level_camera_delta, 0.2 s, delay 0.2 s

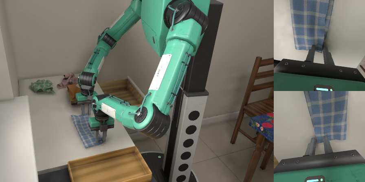R -227 835 1217, -6 100 -4, -89 -7 -45, 24. L -122 834 997, -5 100 -3, 92 6 39, 25. Base. Camera 1633, 3 49 87, 100 -7 0

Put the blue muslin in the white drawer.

R500504500 L500503500 B500500500
